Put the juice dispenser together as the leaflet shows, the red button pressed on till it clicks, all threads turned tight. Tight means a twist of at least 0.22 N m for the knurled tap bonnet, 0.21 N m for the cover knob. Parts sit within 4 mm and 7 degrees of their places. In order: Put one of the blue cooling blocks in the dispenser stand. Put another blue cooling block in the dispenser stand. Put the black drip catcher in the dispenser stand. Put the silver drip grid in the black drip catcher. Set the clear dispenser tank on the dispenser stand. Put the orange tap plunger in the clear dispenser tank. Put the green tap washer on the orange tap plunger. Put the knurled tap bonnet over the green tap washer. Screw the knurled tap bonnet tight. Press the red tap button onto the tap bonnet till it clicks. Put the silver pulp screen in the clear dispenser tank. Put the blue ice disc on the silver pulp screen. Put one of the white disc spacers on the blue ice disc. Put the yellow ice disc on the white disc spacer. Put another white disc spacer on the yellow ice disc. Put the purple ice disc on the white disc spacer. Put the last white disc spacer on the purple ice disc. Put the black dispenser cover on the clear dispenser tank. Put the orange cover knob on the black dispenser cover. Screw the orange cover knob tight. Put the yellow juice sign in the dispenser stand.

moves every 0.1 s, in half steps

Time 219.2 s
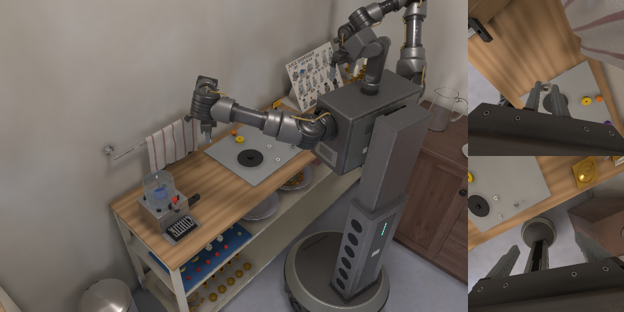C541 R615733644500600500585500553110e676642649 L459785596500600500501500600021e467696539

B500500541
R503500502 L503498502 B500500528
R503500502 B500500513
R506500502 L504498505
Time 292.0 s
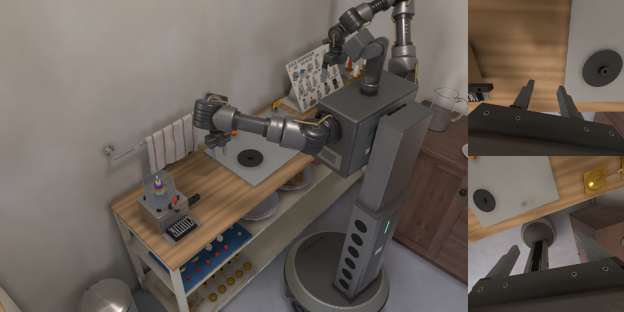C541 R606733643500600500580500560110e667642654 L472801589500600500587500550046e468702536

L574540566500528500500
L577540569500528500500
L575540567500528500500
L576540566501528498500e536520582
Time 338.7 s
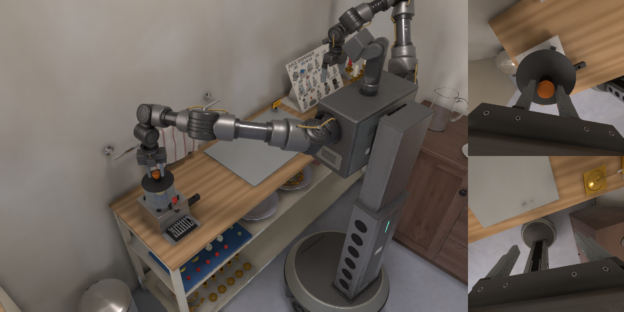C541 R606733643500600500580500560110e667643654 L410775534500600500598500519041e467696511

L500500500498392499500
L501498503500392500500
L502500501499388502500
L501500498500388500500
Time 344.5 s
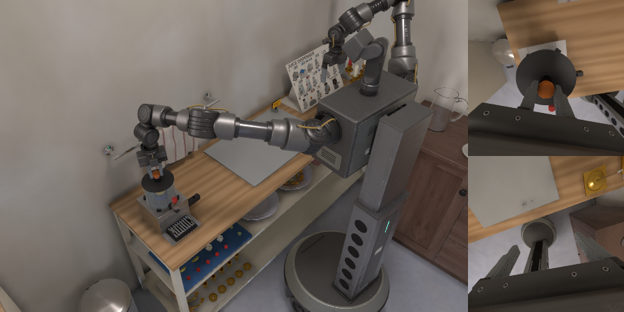C541 R606733643500600500580500560110e667643654 L410775534500600500597500524031e467695511

L501500498500606500500
L503500499500600500500
L503500499500566500500
hold
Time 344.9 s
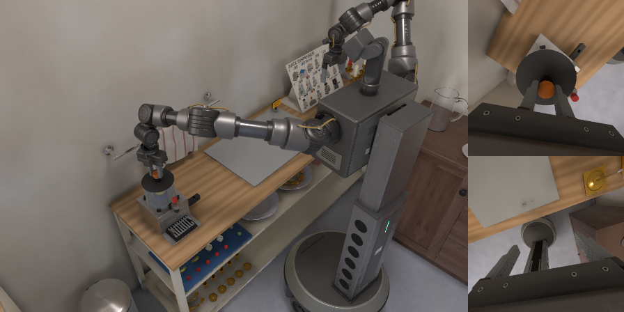C541 R606734643500600500580500560110e667643654 L410775534500600500593500463031e467693511

hold
L500500500498500499500
hold
hold
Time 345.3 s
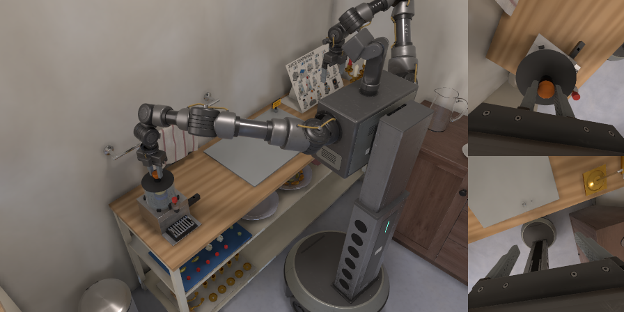C541 R606733643500600500580500560110e667643654 L410775534500600500591500458031e467694512

L501500498500500500510
hold
hold
hold
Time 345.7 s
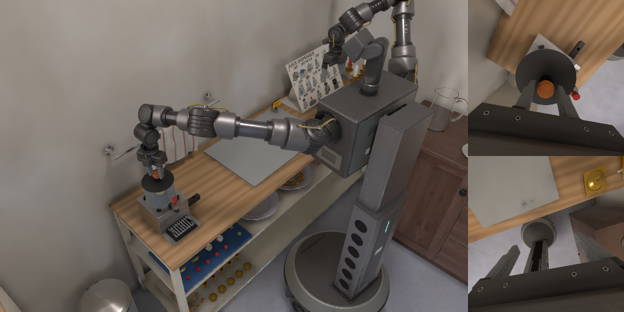C541 R606733643500600500580500560110e667643654 L410776534500600500591500458041e467693512

L502498501500492500500
L502498501500454500500
L500500500500414500500
L500500500500394500500
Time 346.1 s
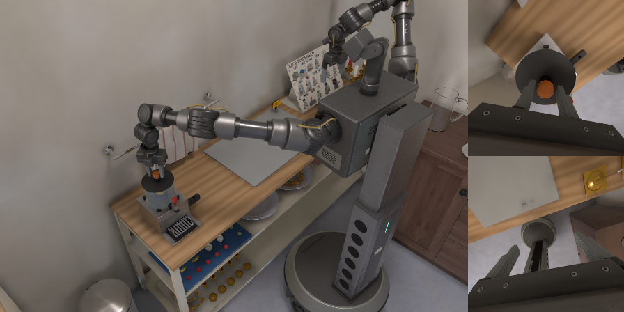C541 R606733643500600500580500560110e667643654 L410775534500600500599500489041e467695512

L500500500500392500500
L500500500500390500500
L500500500500390500500
L502500501500390500500
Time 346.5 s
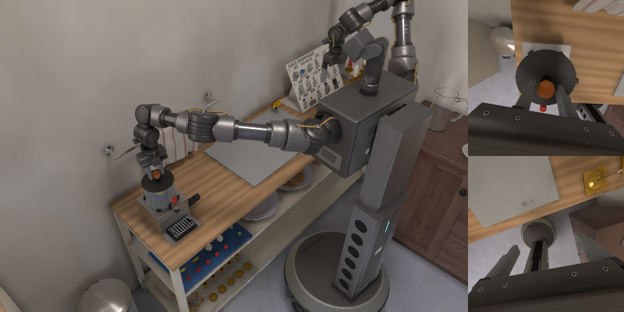C541 R606733643500600500580500560110e667643654 L410775534500600500577500564041e466698512

L500500500500392500500
L501498498500390500500
L501500498498390499500
L500500500500390500500
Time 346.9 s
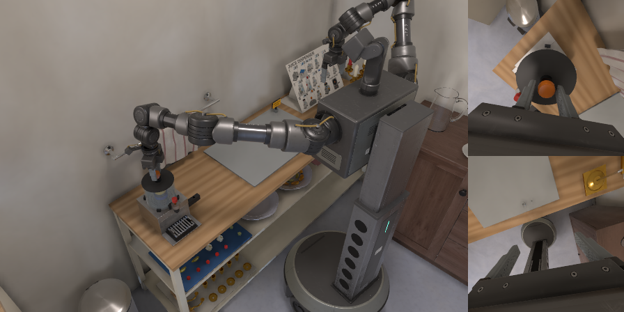C541 R606733643500600500580500560110e667643654 L410775534500600500508500600041e466700512

L501500503500390500500
L500498500500390500500
L500498500500390500500
L500500500500388500500
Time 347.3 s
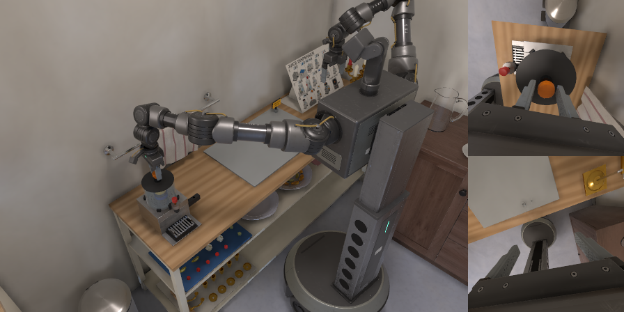C541 R606733643500600500580500560110e667643654 L410775534500600500433500575041e466700512

L500500500500390500500
L500500500500390500500
L501500498500390500500
L501500498500390500500
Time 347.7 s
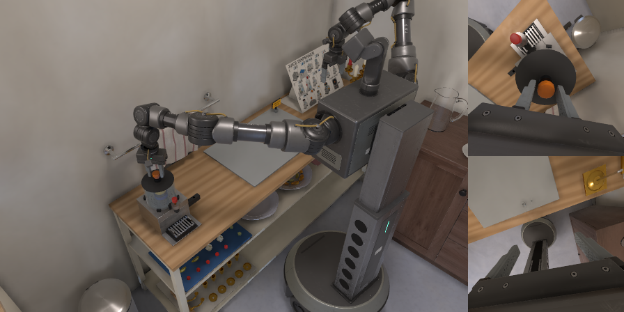C541 R606733643500600500580500560110e667643654 L410776534500600500400500504041e466700512

L502498501500390500500
L502498501500390500500
L502500501500388500500
L500500500500392500500
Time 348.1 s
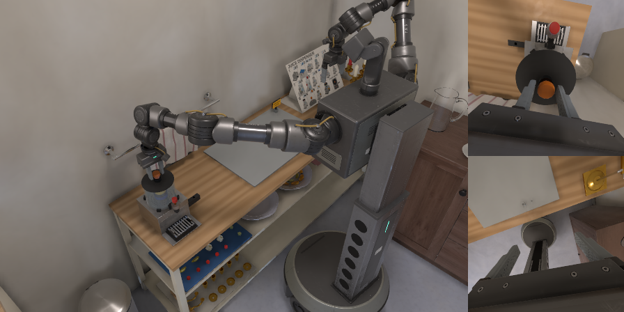C541 R606733643500600500580500560110e667643654 L410775534500600500429500430041e466700512

L500500500500392500500
L500500500500390500500
L500500500500398500500
L500500500500434500500
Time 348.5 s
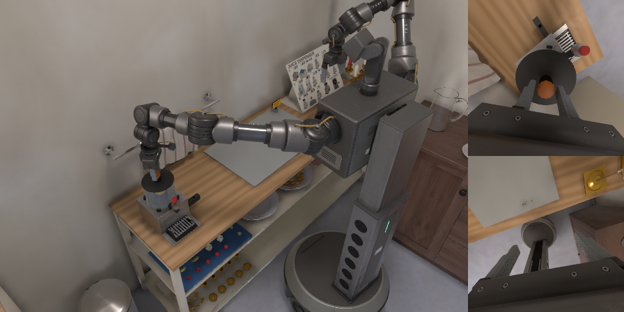C541 R606733643500600500580500560110e667643654 L410776534500600500498500400041e466700513

L501500498500474500500
hold
L500498500500500500460
hold
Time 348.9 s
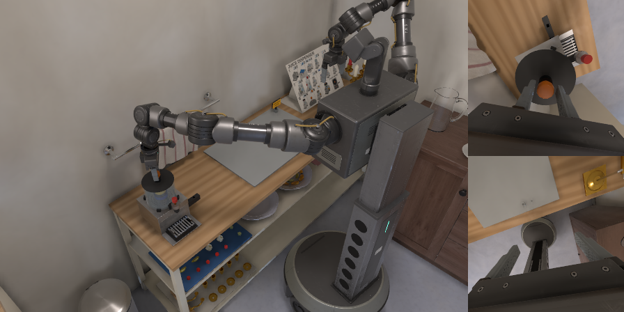C541 R606733643500600500580500560110e667643654 L410776534500600500510500400041e466700513

hold
hold
L502500501500504500500
L502500501500516500500
